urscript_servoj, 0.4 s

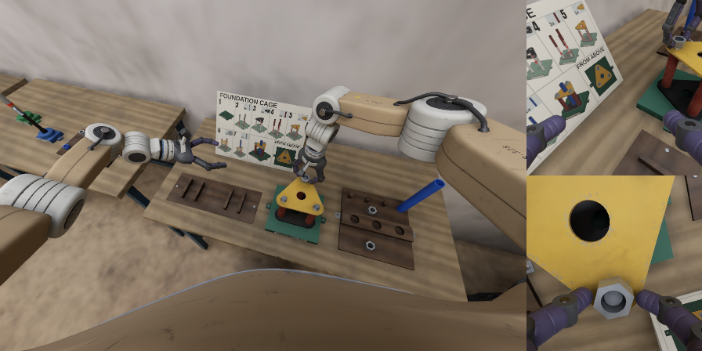R joints 72 12 -95 56 -73 -10 84, 448 -191 175, 0 0 -100, 66 75 1, 36, tips 0 -27 146, 0 26 146. L joints 49 18 -32 38 -67 6 95, 522 109 252, 25 -83 -50, -96 -28 0, 83, tips 0 50 146, 0 -50 146. Torso joints 731. Base. Head -5 57. Camera 87 -6 775, 54 -5 -84, -9 -100 0
servoj([1.2653, 0.2174, -1.6534, 0.9727, -1.2699, -0.1665, 1.4675]) # right
rq_move(182) # right
set_thumb([0.000, -0.027, 0.146]) # right
set_index([0.000, 0.026, 0.146]) # right
servoj([0.8601, 0.3130, -0.5591, 0.6674, -1.1778, 0.1065, 1.6544]) # left
rq_move(87) # left
set_thumb([0.000, 0.050, 0.146]) # left
set_index([0.000, -0.050, 0.146]) # left
set_torso([0.731])
set_base([0.000, 0.000, 0.0000])
set_head([-0.0880, 0.9963])

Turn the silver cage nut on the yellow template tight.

servoj([1.3534, 0.2071, -1.8650, 1.0321, -1.1662, -0.0142, 0.7261]) # right
rq_move(177) # right
set_thumb([0.000, -0.028, 0.146]) # right
set_index([0.000, 0.027, 0.146]) # right
servoj([0.8585, 0.3145, -0.5558, 0.6749, -1.1796, 0.1026, 1.6586]) # left
set_torso([0.730])
set_base([0.000, 0.000, 0.0004])
set_head([-0.0888, 0.9945])
